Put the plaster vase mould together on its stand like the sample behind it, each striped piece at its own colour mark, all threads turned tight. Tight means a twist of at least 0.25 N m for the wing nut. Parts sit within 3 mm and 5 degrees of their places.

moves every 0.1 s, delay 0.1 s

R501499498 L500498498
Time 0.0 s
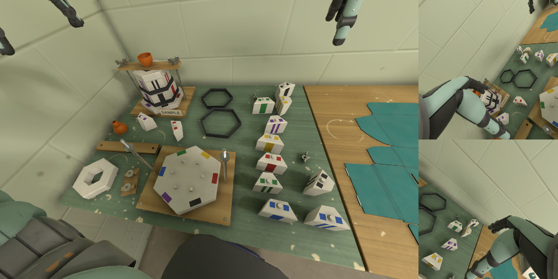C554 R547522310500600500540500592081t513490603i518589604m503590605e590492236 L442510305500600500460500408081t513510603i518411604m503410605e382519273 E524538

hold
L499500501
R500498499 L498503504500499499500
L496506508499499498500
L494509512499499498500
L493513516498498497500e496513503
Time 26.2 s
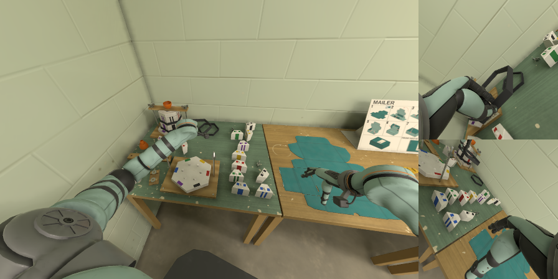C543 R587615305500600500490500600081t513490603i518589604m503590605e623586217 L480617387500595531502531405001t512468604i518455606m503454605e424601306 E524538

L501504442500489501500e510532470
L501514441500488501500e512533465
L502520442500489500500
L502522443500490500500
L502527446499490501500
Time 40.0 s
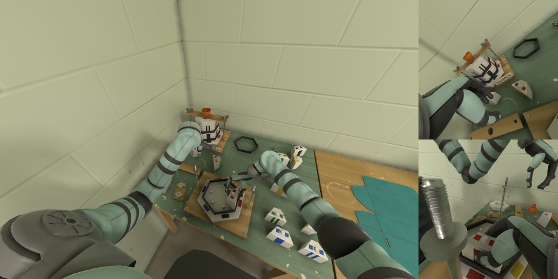C542 R522643315473577442408499540031t513516604i518559605m503561605e572596264 L488617355500600500493500400027t513481604i518441606m503441605e438616294 E524538

Rt501513498i500492499m500496499 L496504510500505502500t500505500i500495500m500494500
R501498499t499500500i500499500m500499500 L492510523501511505500t500511500i500489500m500488500
Rt500499500i500501500m500501500 L488516536502520509500t500513500i500487500m500487500
R500496498t500499500i500501500m500502500 L485520545504529512500
R500485498t500499500i500502500m500502500 L483521548506533513500
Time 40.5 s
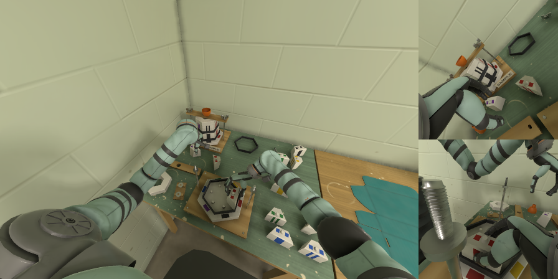C542 R523643315474577442408499540035t513514605i518561606m503562606e572596264 L484624368490599503470500405050t513492604i518429606m503429605e431611299 E524538

R501470498501502500500t500498500i500503500m500503500 L483522546508532513500
R502453498504507499500t500492500i500509500m500508500 L484521542508528510500
R503441496506512497500t500494500 L487519536507522507500
R507437493507516496500 L491517524505514504500
R515439491508518495500 L495514512503506502500
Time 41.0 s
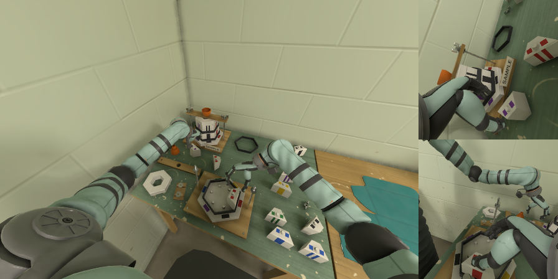C543 R523621314470582452415499552049t513508605i518569606m503570606e585594260 L475636391477595523428499431055t513495604i518427606m503427605e424599307 E524538

R531451485508520494500 L498507504
R546466479508521493500 L500501500
R555483476508522492500
R559496475507523490500
R560503475506524489500e535494446
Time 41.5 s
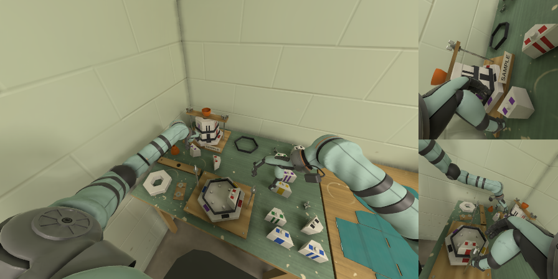C542 R545603306469593479442499581050t513508605i518570606m503571606e611586243 L474640394477594525425500433055t513495604i518427606m503427605e425599308 E524538

R559506476505523489500e528494446
R559507476504522488500e523489447
R559507476503522487500e518486449
R559508477502521488500e513485452
R557509478501520489500e509485455
